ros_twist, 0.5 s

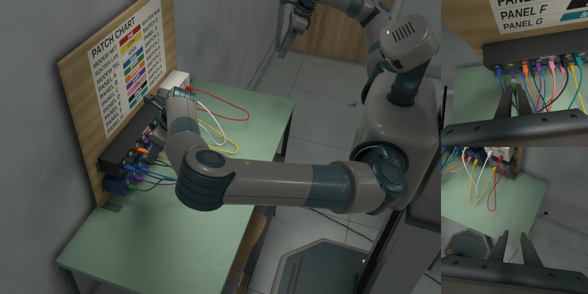R 453 -437 270, 29 8 -95, 26 -97 0, 34. L 701 186 182, 41 0 -91, 0 -100 0, 14. Base. Camera 211 977 1054, 24 -70 -67, -94 -34 2

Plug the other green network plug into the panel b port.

right_twist: {linear: {x: 0.000, y: 0.000, z: 0.000}, angular: {x: 0.00, y: 0.00, z: 0.00}}
right_gripper: {position: 0.034}
left_twist: {linear: {x: 0.038, y: -0.001, z: -0.029}, angular: {x: 0.00, y: 0.00, z: 0.00}}
left_gripper: {position: 0.000}
cmd_vel: {linear: {x: 0.000, y: 0.000}, angular: {z: 0.000}}
